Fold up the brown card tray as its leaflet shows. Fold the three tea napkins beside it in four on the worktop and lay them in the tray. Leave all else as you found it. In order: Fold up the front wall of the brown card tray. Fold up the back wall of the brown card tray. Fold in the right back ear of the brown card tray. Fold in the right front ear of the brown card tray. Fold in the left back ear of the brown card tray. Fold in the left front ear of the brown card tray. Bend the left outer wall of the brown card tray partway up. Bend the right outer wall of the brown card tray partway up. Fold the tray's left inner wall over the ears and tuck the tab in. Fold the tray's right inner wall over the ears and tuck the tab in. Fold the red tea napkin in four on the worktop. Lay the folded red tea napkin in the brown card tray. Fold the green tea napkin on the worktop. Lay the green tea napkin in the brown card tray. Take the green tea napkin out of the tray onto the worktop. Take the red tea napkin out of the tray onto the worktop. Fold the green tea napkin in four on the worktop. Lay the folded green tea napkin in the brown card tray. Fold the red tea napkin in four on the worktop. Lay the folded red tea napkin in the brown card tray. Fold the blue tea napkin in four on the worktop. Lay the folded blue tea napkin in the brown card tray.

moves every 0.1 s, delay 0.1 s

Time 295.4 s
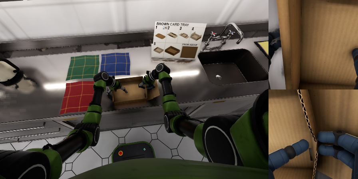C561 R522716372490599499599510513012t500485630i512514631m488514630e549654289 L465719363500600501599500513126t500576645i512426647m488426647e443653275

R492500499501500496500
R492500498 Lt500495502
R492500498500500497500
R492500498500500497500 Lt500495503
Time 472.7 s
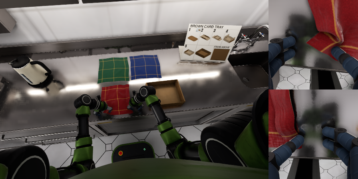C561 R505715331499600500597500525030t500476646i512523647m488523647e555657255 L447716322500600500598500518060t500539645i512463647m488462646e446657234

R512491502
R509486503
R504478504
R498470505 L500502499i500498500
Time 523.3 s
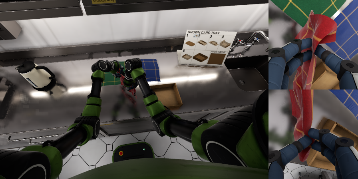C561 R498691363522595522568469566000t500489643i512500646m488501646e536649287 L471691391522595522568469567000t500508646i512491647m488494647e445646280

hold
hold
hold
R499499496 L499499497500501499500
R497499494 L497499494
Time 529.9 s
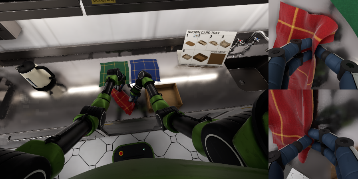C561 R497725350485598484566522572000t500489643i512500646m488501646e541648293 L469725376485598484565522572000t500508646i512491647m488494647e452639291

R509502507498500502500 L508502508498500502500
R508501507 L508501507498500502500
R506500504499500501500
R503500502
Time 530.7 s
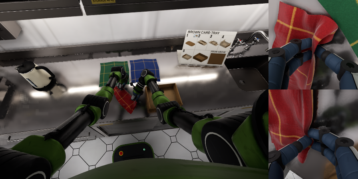C561 R504729354482597481566526571000t500489643i512500646m488501646e545648298 L476729380482597481565526571000t500508646i512491646m488494647e459634301

hold
R499499499
L499498498
hold
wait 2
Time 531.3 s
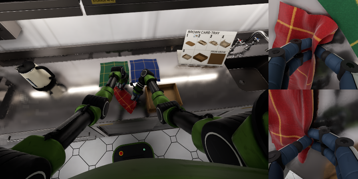C561 R504729354482597481566526571000t500489643i512500646m488501646e545647299 L476729380483597481565526571000t500508646i512491646m488494647e459634300

hold
R500500499504499496500t500521489i500484490m500484490 L500500499504500496500t500473483i500521490m500520489
R500501499508499492500t500506496i500501497m500500497 L500501499508500492500t500491493i500505496m500504496
R500502499512499489500t500488502i500515500m500519501 L500502499512500489500t500513499i500487500m500485500
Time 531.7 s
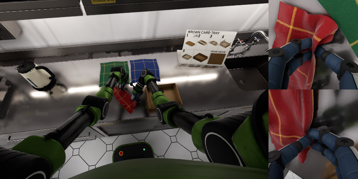C561 R501729356484597483566523571000t500489643i512500646m488502645e541648300 L473729382484597482566524571000t500508646i512491647m488494647e455635302

R500501499513499487500t500481503i500526501m500523501 L500502498514500488500t500521500i500481500m500478500
R500501499513500487500t500480504i500526502m500524502 L500501498514500488500t500522501i500480501m500477501
R501501500513500488500t500490501i500516501m500513501 L500501499513499488500t500512501i500489501m500488501
R501501501511500490500i500506500 L501500500511500490500t500503500i500496500m500496500
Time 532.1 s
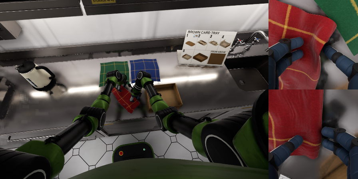C561 R501727355497600496567505575036t500472646i512525646m488525647e541648291 L472727380496600496567505574038t500528645i512473646m488473647e451641289

R502501501509500492500 L502501501509500491500
R502500502507500494500 L502500501507500494500
R503500501 L502500502505500496500
R503499502503500498500 L503499502
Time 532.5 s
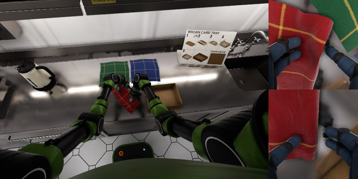C561 R502727356506600506566492574040t500471645i512528646m488528647e540650287 L473727381506600506567492574040t500529645i512472646m488472647e449644284

R503499502 L503499502
R503499502 L504499503
R503499503 L504499502
R503498503499500501500 L503497502
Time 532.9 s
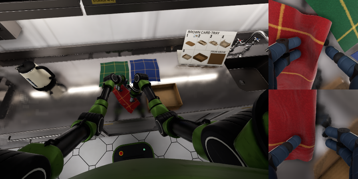C561 R502727357507599507566490574040t500471645i512528646m488528647e540650286 L474727382507600507567490574040t500529645i512472646m488472647e449644284

R503495502 L503495502499500501500
R503491501498500502500 L502491501498500502500
R502486500498500502500 L502486501
R501479500497502502500 L501478500498500502500
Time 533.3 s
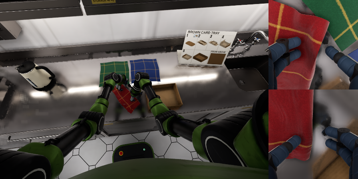C561 R503726357506600506566492574040t500471645i512528646m488528647e541650287 L475726383505600506567492574040t500529645i512472646m488472647e450644285

R500472499498504502500 L500472499497500502500
R498467497497508503500 L498467497497500503500
R497465495497512504500 L496464495496499504500
R495466494497516504500 L495465493496500504500
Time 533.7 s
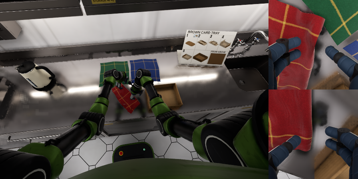C561 R503718357503600503570496571040t500471645i512528646m488528647e541650287 L475718383503600503567495574040t500529645i512472646m488472647e450644284

R495469492497518503500 L494469492
R494476492498519502500 L494476492
R494482493499518501500 L494482493499500501500
R496489494499513500500 L496489495
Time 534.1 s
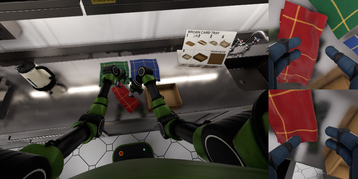C561 R501709355500600500582500557040t500471645i512528646m488528647e543651283 L473709381500600500567500574040t500529645i512472646m488472647e449645282

hold
R499497498500503500500 L499497498
hold
hold
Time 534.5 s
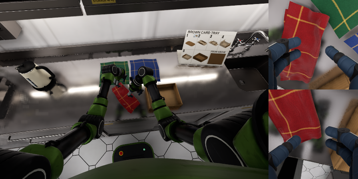C561 R501707355500600499587500549040t500471645i512528646m488528647e544652281 L472707380500600500567500574040t500529645i512472646m488472647e449646281

hold
R505497499501502501500 L500500497500503500500t500505500i500496500m500495500
R511495499502505501500 L500500496500507500500t500509500i500491500m500491500
R516493499502507501500 L500500495500510500500i500492500
R518492499503508501500 L501499494500511499500
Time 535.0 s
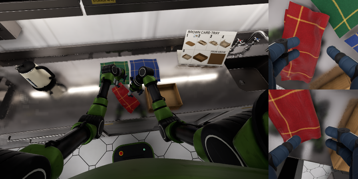C561 R502706355500600500588500547040t500471645i512528646m488528647e544653280 L472707380500600500569500573048t500533645i512468646m488468647e449646281

R519491499503508501500 L501499494500512499500
R520491499503509501500 L501499494500513500500
R520491498503509501500 L501500493500514500500
R521490499503510501500 L501500493500515500500
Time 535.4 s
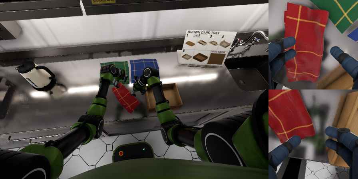C561 R507704355498600503592500540040t500471645i512528646m488528647e547654276 L472707378500600500577500563057t500538645i512463646m488463646e449646281

R521490498503510501500 L501501492500516500500
R522490499504510501500 L501501492500517500500
R521491498503509501500 L501501492500519500500
R520492499503509500500 L501501491500520500500
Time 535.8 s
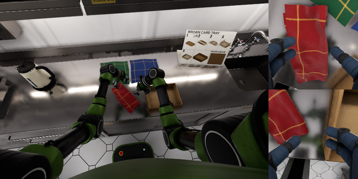C561 R514701355498600507596500529040t500471645i512528646m488528647e549655272 L473707376500600500587500550057t500538645i512463646m488463646e448645281

R518493499503509500500 L501501491500521499500
R517494499503508500500 L501501491500522499500
R516495499503508500500 L501501491500523499500
R515496499503507500500 L501502490500524500500
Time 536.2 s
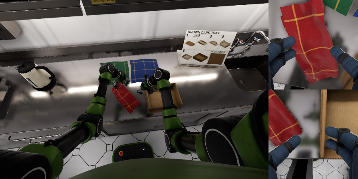C561 R521701357498599510598500519040t500471645i512528646m488528647e550658269 L474711376500600500596500528057t500538645i512463646m488463646e448648285

R515496499502507500500 L502502489500524500500
R514496499502507500500 L502503489500524500500
R514496500502507500500 L503503490500525500500
R513497499503506500500 L504504490500525500500
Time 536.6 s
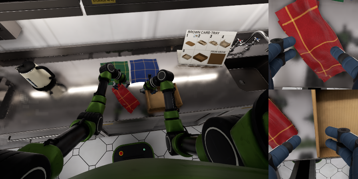C561 R525698355498599513599500513040t500471645i512528646m488528647e551656265 L474709371500600500600500504057t500538645i512463646m488463646e448644284

R512498499502506500500 L504504490500525500500
R511497499502505500500 L504505490500524500500
R510497499502505500500 L505505490499523500500
R508497499502504500500 L505505491499523500500
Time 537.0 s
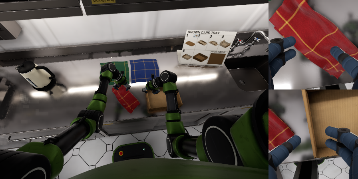C561 R529700357499599515600500505040t500471645i512528646m488528647e552659264 L476713371500600500597500476057t500538645i512463646m488463646e449645289

R507498499502504500500 L506505492500522500500
R506498499501503500500 L505505492500521500500
R506499499501503500500 L505506492500520500500
R505499499 L505505493500519500500
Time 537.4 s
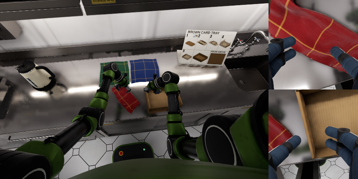C561 R532699357500599517600500501040t500471645i512528646m488528647e552659262 L478715368500600500589500454057t500538645i512463646m488463646e450643292

R504499499501502500500 L505505493500517501500
L505505493500516501500
R502499499 L505505493500515500500
R501499499500501500500 L504504494500515500500
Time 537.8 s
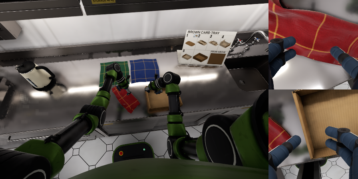C561 R533699357500598518600500498040t500471645i512528646m488528647e552659262 L479717367500600500578500437057t500538645i512463646m488463646e452642294

L504504495500514500500
R500499499 L503503495500513500500
L503502496500509500500
L501501497
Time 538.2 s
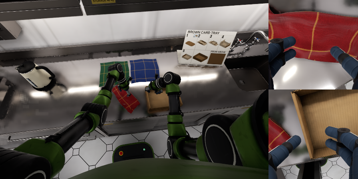C561 R534699357500598517600500498040t500471645i512528646m488528647e552659262 L480718365499600500569501427057t500538645i512463646m488463646e453640296

hold
hold
hold
L500502498
L500506499
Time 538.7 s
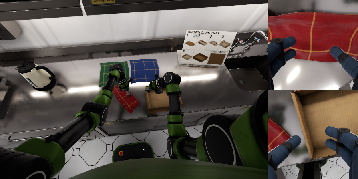C561 R534699357500598517600500498040t500471645i512528646m488528647e552659262 L481719365500600500564500423057t500538645i512463646m488463646e454640296

L500510499
L500513499501501500500
L500515499
L501517499
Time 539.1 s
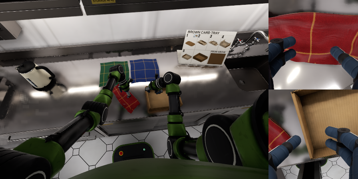C561 R534699357500598517600500498040t500471645i512528646m488528647e552659262 L481722365500600500564501423057t500538645i512463646m488463646e454639297

L501517499
L500516499
L500514499
L500511498
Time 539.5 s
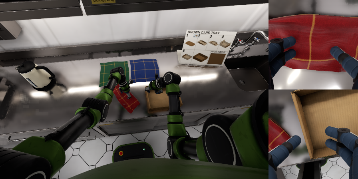C561 R534699357500598517600500498040t500471645i512528646m488528647e552659262 L481728365500600501563501422057t500538645i512463646m488463646e455637300

L500507498
hold
hold
hold
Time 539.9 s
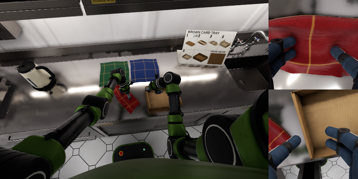C561 R534699357500598517600500498040t500471645i512528646m488528647e552659262 L482730365499600501563501422057t500538645i512463646m488463646e455635302

hold
L499500499
L499501499
L499502499
L499502498
L499502498
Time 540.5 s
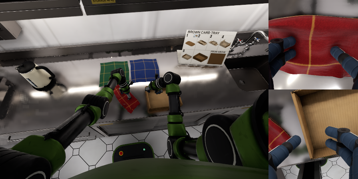C561 R534699357500598517600500498040t500471645i512528646m488528647e552659262 L481731365499600501563501423057t500538645i512463646m488463646e455634303

L500502498
L500502498
hold
L499502498
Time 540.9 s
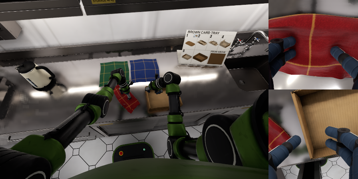C561 R534699357500598518600500498040t500471645i512528646m488528647e552659262 L481731365500600501563501423057t500538645i512463646m488463646e456633304

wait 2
Lt500499500i500501500m500501500
Lt500495500i500505500m500505500
hold
Lt500495500i500505500m500505500
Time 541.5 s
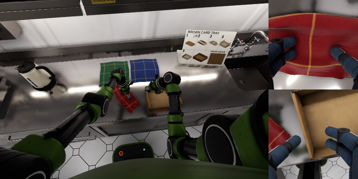C561 R534699358500598517600500498040t500471645i512528646m488528647e552659262 L481731365500600501563501423056t500537645i512464646m488464646e456633305

Lt500495500i500505500m500505500
Lm500505500
Lt500496500i500504500
Lt500496500i500504500m500504500
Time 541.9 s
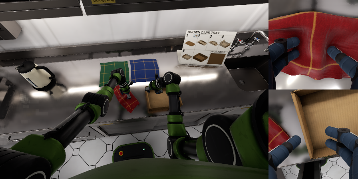C561 R534699358500598517600500498040t500471645i512528646m488528647e552659262 L481731366500600501563501423045t500532645i512470646m488470646e456633305

Lt500496500i500504500m500504500
Lt500496500i500504500m500504500
Li500504500m500504500
Lt500496500i500504500m500504500
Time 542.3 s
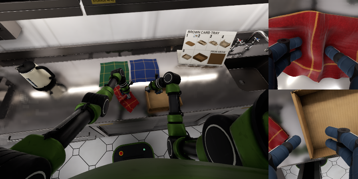C561 R534699358500598517600500498040t500471645i512528646m488528647e552659262 L481731366500600501563501423037t500528645i512474646m488474646e456633305

Lt500497501i500504501m500504501
Lt500497501i500504501m500504501
Lt500496500i500504500m500504500
Lt500495500i500505500m500505500
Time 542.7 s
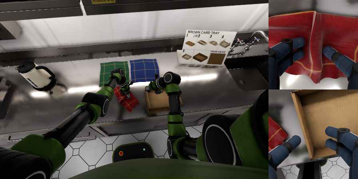C561 R534699358500598517600500498040t500471645i512528646m488528647e552659262 L481731366500600501563501423029t500525645i512479647m488478647e456633305

Li500505500m500505500
Lt500496500i500505500m500505500
Lt500496500i500505500m500505500
Lt500496500i500505500m500505500
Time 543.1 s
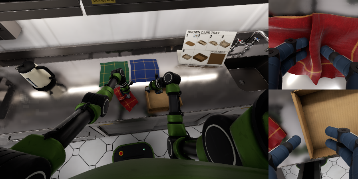C561 R534699358500598517600500498040t500471645i512528646m488528647e552659262 L481731366500600501563501423019t500520645i512484647m488483647e456633305

Lt500496500i500505500m500505500
Lt500496500i500505500m500505500
Lt500496500i500505500m500505500
Lt500496500i500505500m500505500
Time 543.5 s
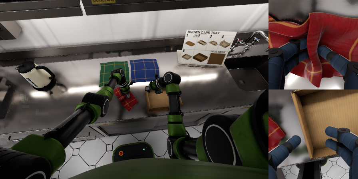C561 R534699358500598517600500498040t500471645i512528646m488528647e552659262 L481731366500600501563501423010t500516645i512490646m488488647e456633305

Lt500496500i500505500m500505500
Li500505500m500505500
Lt500501500i500505500m500505500
L499502497i500501500m500506500
Lt500498499i500502499m500505499
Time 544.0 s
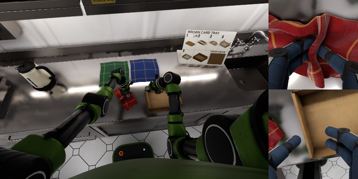C561 R534699358500598518600500498040t500471645i512528646m488528647e552659262 L481731366500600501563501423003t500514646i512494647m488494647e456633305

L500502496t500486494i500510495m500510495
Lt500475488i500519490m500517490
Lt500471483i500523487m500521487
Lt500472484
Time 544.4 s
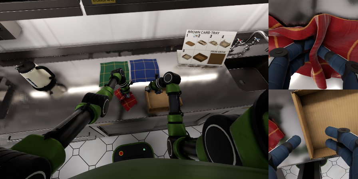C561 R534699358500598517600500498040t500471645i512528646m488528647e552659262 L481731366499600501563501423000t500513644i512496646m488497646e456633304

hold
L499502497
hold
hold
hold
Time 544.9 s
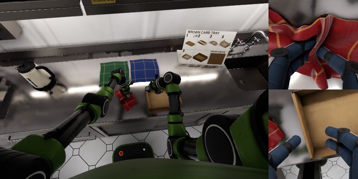C561 R534699358500598517600500498040t500471645i512528646m488528647e552659262 L482731365500600501563501423000t500512644i512497646m488496646e456633304

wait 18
L499499497
L499494497
L500490496
L500487496
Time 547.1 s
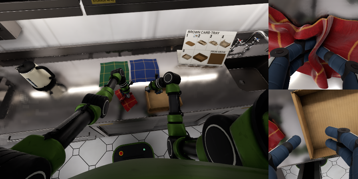C561 R534699358500598517600500498040t500471645i512528646m488528647e552659262 L481731365500600501563501423000t500512644i512497646m488496646e455634304

L500485497501500501500
L499484497
L499483497
L499482497501499501500
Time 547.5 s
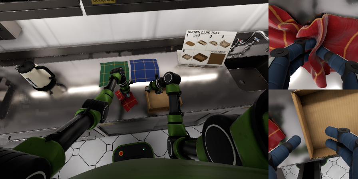C561 R534699357500598517600500498040t500471645i512528646m488528647e552659262 L481726365499600502563502423000t500512644i512497646m488496646e455638299

L500482498
L500481497
L500480497501498501500
L499480496
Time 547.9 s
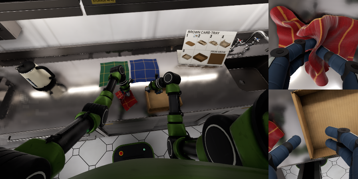C561 R534699357500598517600500498040t500471645i512528646m488528647e552659262 L481721364498600502564503423000t500512644i512497646m488496646e454641295

L498478497501497501500
L498477497501495501500
L497476496502493502500
L496475496502491502500
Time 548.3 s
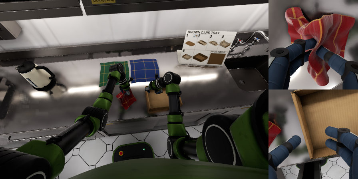C561 R534699357500598517600500498040t500471645i512528646m488528647e552659262 L481714364497600503567505426000t500512644i512497646m488496646e453643292

L495476495502489502500
L495476495502488502500
L494477495501487501500
L493478495501486501500
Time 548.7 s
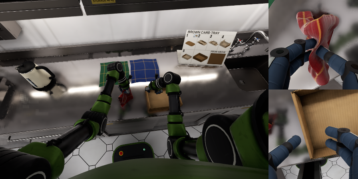C561 R534699357500598517600500498040t500471645i512528646m488528647e552659262 L480707363494600505575508434000t500512644i512497646m488496646e452646287

L490479494500484500500
L488481493500482500500t500476486
L485481493499480499500
L482482492499478498500
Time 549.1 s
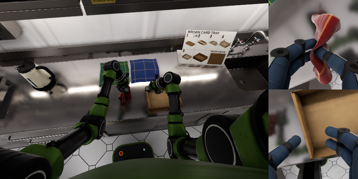C561 R534699357500598517600500498040t500471645i512528646m488528647e552659262 L477701361493600504585508448000t500509643i512498646m488497646e451648283

L480484492499477498500
L479486491499477497500
L479488491499479498500
L480490492500480498500
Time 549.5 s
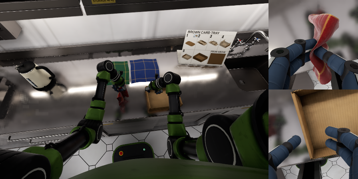C561 R534699357500598517600500498040t500471645i512528646m488528647e552659262 L471696359495600502595506470000t500509643i512498646m488498646e448651279

L481493493500482498500
L483496494500484498500
L484498494500486498500
L485499495500488499500
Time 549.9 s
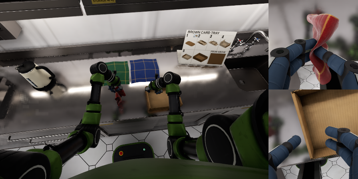C561 R533696356500598517600500499040t500471645i512528646m488528647e552656260 L465691355497600500599503490000t500509643i512498646m488498645e445650272

L486499495500489499500
L487500495500490499500
L488499495500490499500
L488500495500491499500
